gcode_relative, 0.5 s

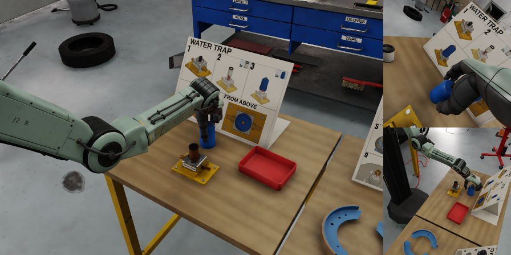R 756 82 66, 0 0 -100, 85 53 0, 66, tips 19 13 149, 31 99 150, 8 99 150, -14 50 76. Camera 76 -555 824, 54 57 -62, 68 -73 -7

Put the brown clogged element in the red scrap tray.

G91 G1 X-6.7 Y-2.6 Z52.9 A0.0 B-0.2 C-0.8 S61.5
M100 (thumb) 0.8 3.7 0.0
M100 (index) -0.4 -3.6 0.0
M100 (middle) 0.5 -2.9 0.0
M100 (ring) 0.0 -0.7 1.5
